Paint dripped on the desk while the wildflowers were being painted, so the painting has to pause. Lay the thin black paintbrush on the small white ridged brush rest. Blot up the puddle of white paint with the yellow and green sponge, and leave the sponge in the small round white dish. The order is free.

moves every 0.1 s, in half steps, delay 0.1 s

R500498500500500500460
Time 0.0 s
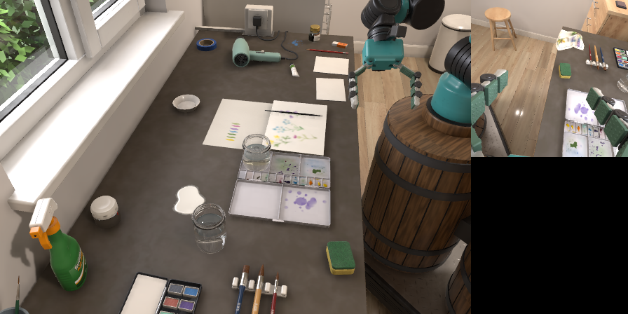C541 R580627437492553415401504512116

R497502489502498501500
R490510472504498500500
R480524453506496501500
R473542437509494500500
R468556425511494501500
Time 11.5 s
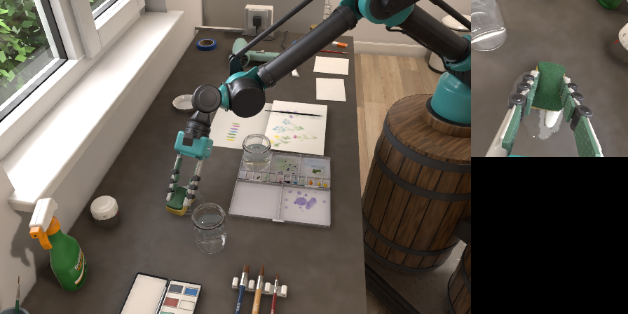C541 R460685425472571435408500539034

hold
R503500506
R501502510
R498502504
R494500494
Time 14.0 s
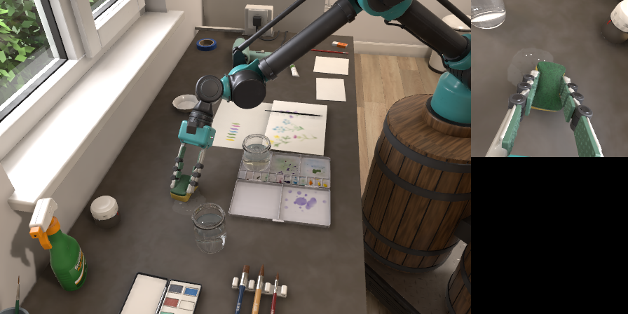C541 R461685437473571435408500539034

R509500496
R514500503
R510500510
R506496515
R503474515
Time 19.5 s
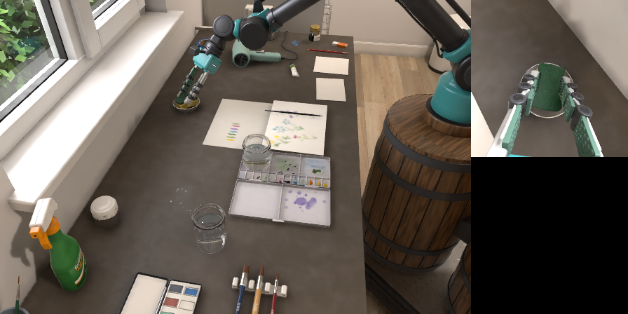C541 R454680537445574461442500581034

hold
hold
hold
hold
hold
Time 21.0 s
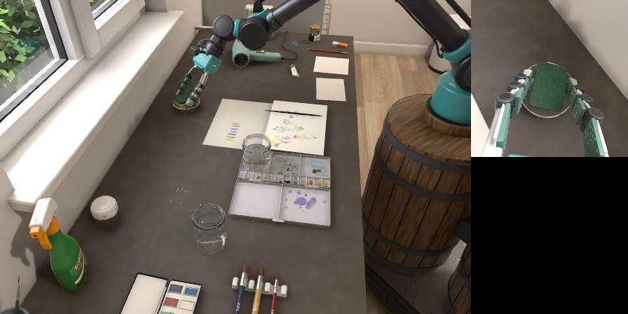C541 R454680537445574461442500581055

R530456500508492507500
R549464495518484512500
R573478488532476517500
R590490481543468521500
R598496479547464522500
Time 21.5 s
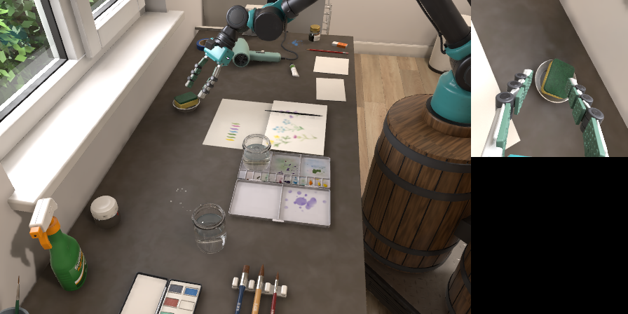C541 R466672536443575466432480570055

R597498481548462520500
R595498481549462515500
R593498481550462514500
R593500481549460511500
R592500482547460510500
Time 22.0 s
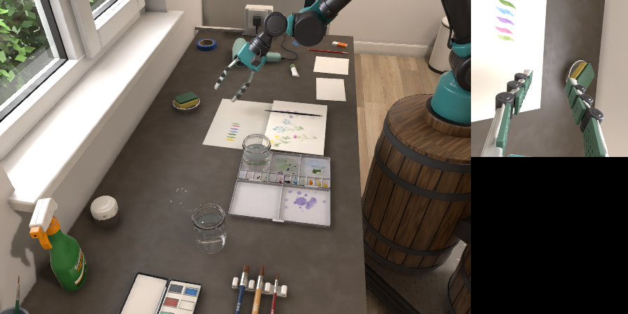C541 R491672530439577481421444525055

R589500483548458508500
R589500480549458506500
R588500482548458504500
R588502482547458501500
R585504483546458500500
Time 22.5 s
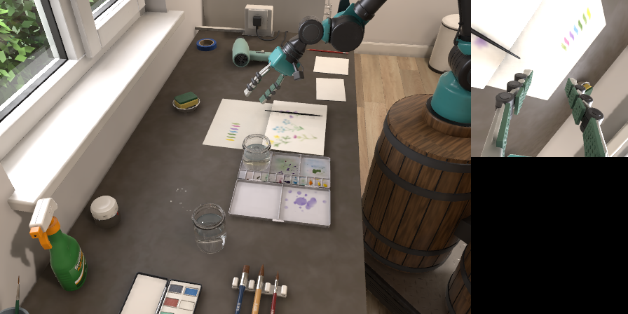C541 R515673526439579492427440468055

R585504483547458498500
R585504483547456498500
R585506483546456496500
R584508485544456495500
R580510483543454492500
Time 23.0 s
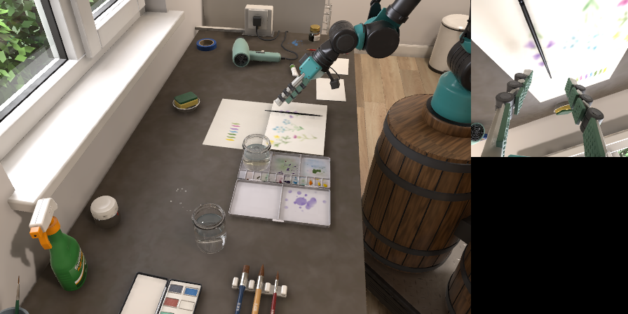C541 R535675521441581502446463424055

R575512484541456493500
R567512487536462493500
R549510490527472492500
R532506492517482494500
R516502495
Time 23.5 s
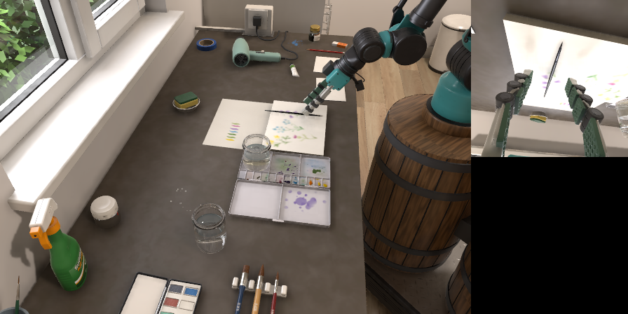C541 R554678517444582510479498402055

R507500499501498498500
hold
hold
hold
hold
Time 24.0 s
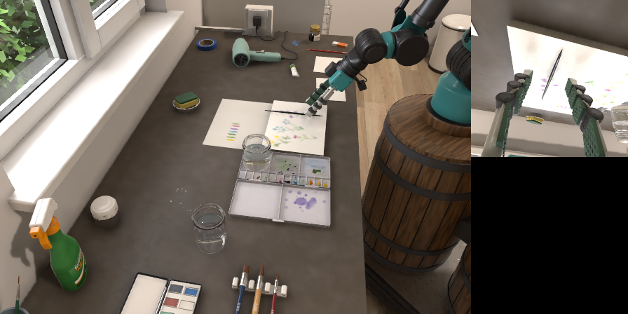C541 R556679517445583510481500402055

R500498500
hold
hold
hold
R502502496500502500460
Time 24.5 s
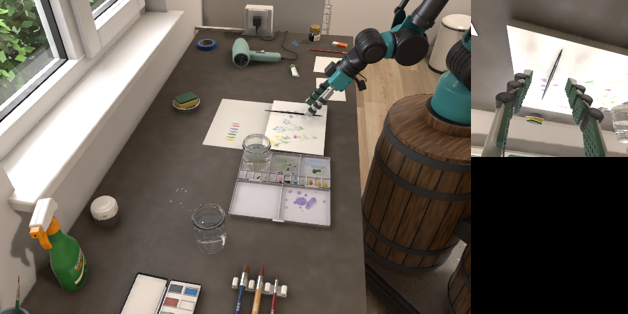C541 R556679517445583510481500402055

R503506495500504500500
R502508496502504501500
R502506496
R501506498500500500500
R500506500
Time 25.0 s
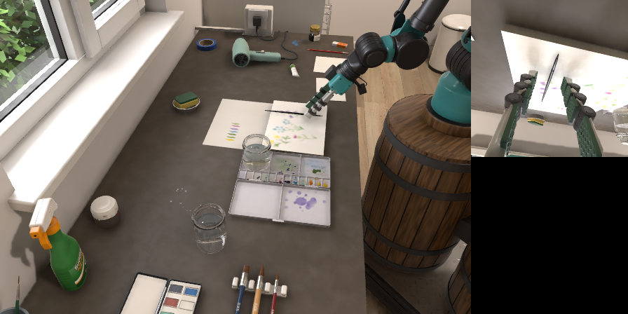C541 R556681516445583512479500402040

R502506501
R503506499
hold
R501500498500500500493
R501500498500500500493
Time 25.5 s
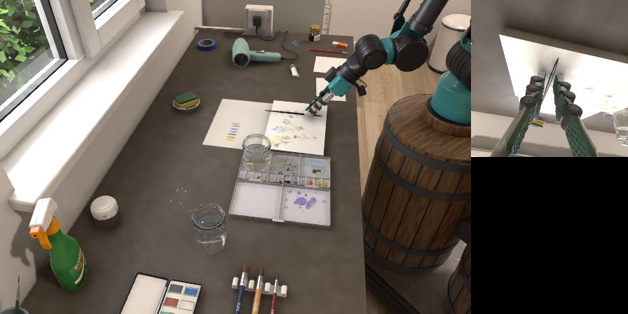C541 R556682516445583512479500402015

R500500500500500500493
hold
R500500500500500500492
hold
hold
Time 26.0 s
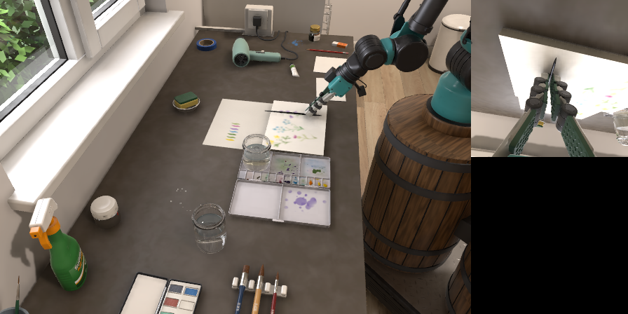C541 R556683516445583512479500402004

hold
hold
hold
R501478498
R499454490500496500500
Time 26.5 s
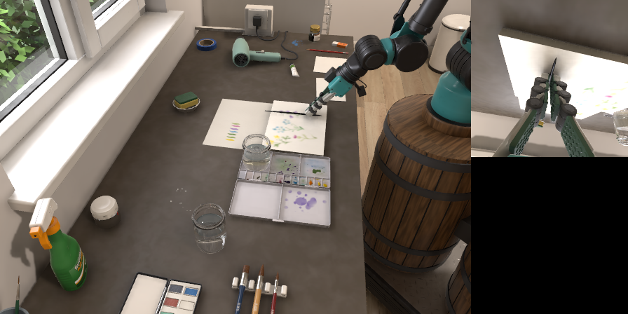C541 R556683516445583512479500402003

R495434468498486499500
R486426442497476501500
R478426415496466503500
R473434396496460503500
R469448382495458502500
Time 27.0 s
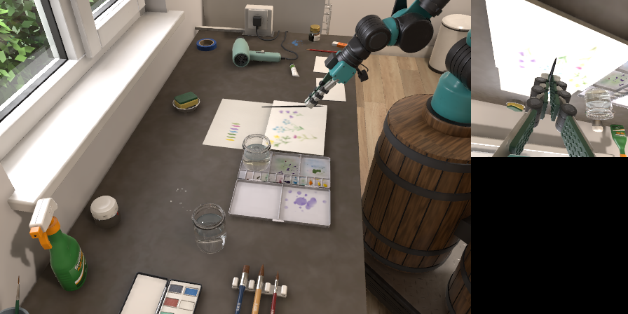C541 R553667505445584502495499400003

R467462377495456502500
R467472374496456500500
R468480372496456500500
R469490371496458500500
R469496371496458498500
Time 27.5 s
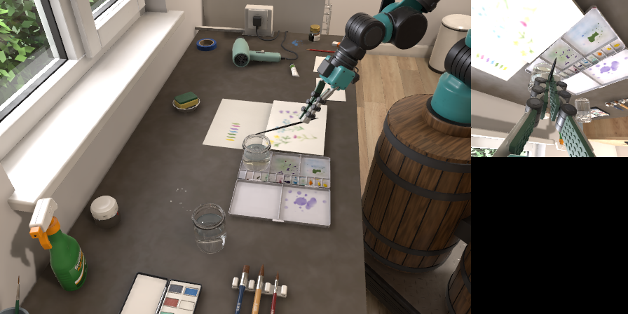C541 R543657469450584478536497407003

R468502372496458498500
R468506372498458499500
R468508372500460500500
R468510372500460500500
R469516373497460501500
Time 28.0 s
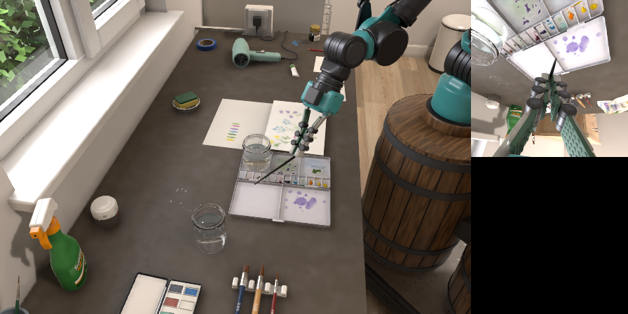C541 R535658439461584463564497423003

R469518373499460502500
R470520376499460502500
R470522376499462502500
R470524376501462503500
R471526379501462503500
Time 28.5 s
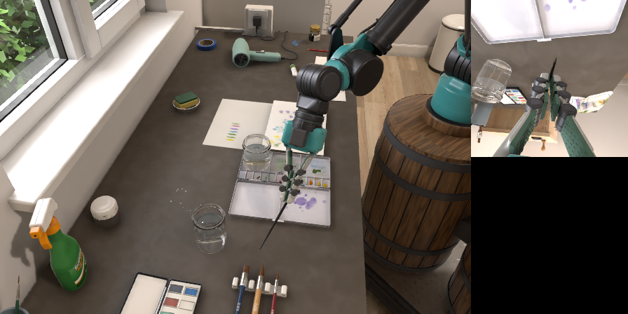C541 R525665403477585452589497454003

R473524391500466504500
R478522408498472504500
R485516432498480504500
R491508458499488502500
R497502480499494502500
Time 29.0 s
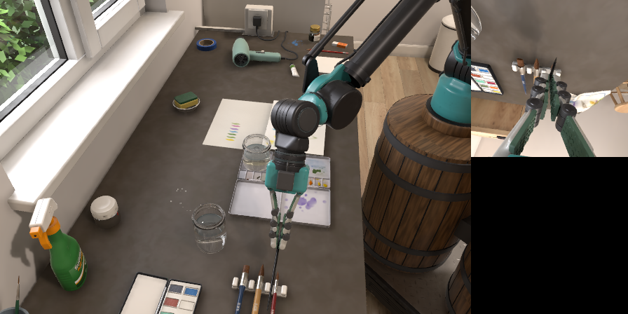C541 R519670380488585448597500477003

hold
hold
R502498501
R500502500
R499516497
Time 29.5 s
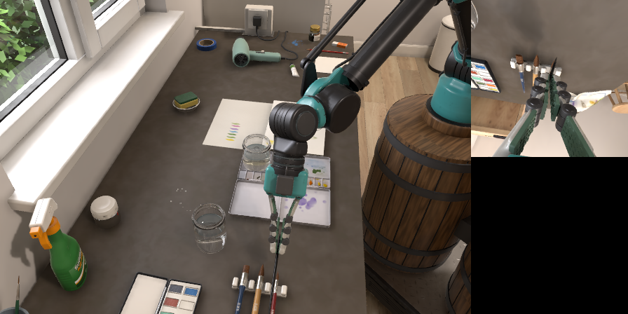C541 R518671377488584448598500479003

R498532492
R498536492
R498532495
R499528497
R501522498
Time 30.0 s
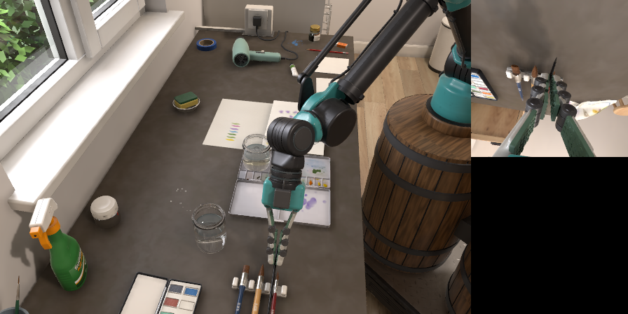C541 R517680376488584448598500479003

R502516501
R502514501501500498510
R502508501501500498508
hold
hold
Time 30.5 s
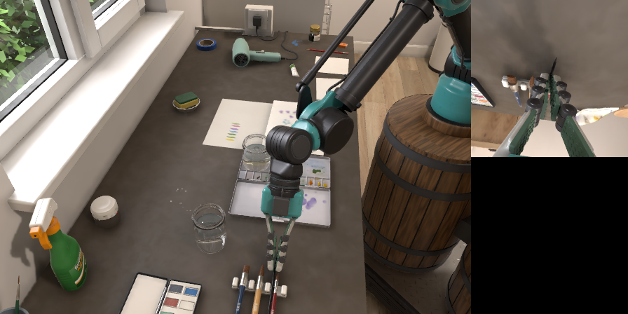C541 R517684376489585448598500479004

hold
hold
hold
hold
R501480503
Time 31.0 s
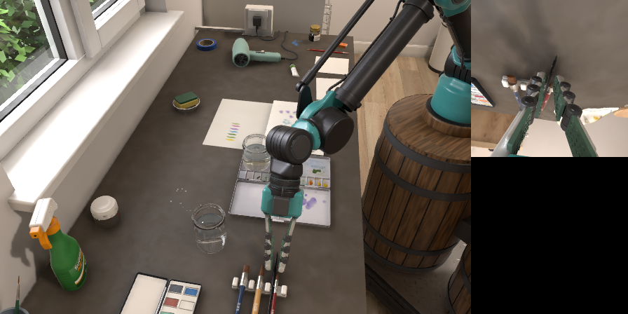C541 R517684376489585448598500479014

R503462506499500502540
R506448515499500502540
R506440522500500500540
R508432534500500500540
R511428543500500500540
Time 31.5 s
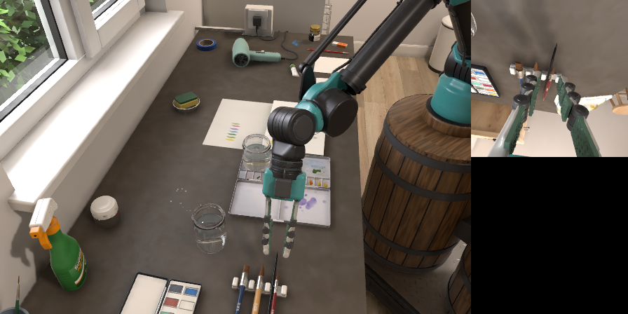C541 R518672379489585448598500479033

R512432545500500500540
R509440542500500500540
R507454529500500500540
R505468519500500500534
R503484511
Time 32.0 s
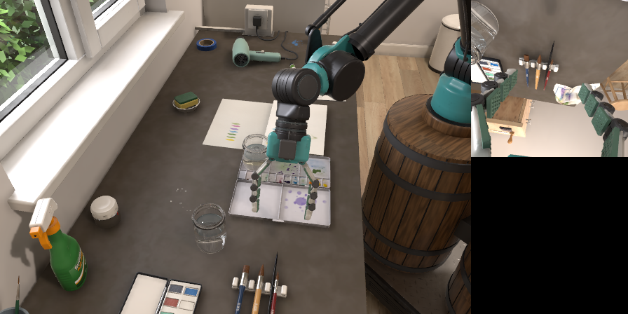C541 R520657389489585448598500479103

hold
hold
hold
hold
hold
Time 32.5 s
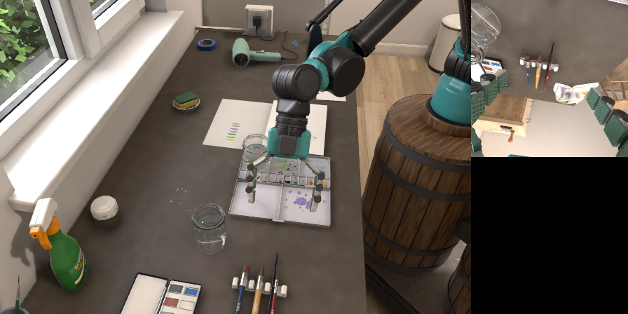C541 R520656390489585448598500479116

hold
hold
hold
hold
hold
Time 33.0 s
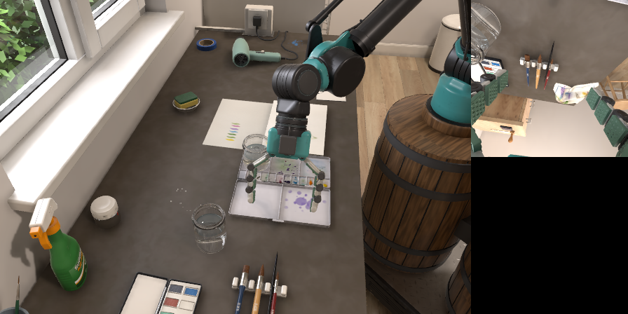C541 R520656390489585448598500479116

hold
hold
hold
hold
hold
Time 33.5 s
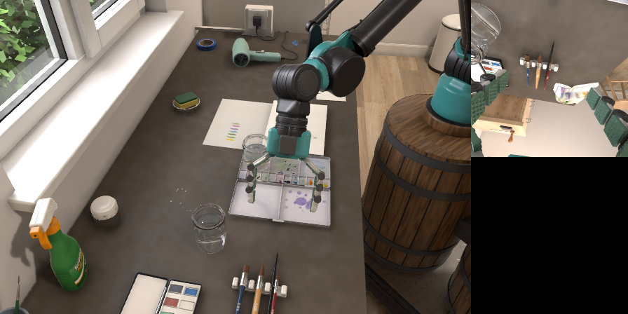C541 R520656390489585448598500479116

done
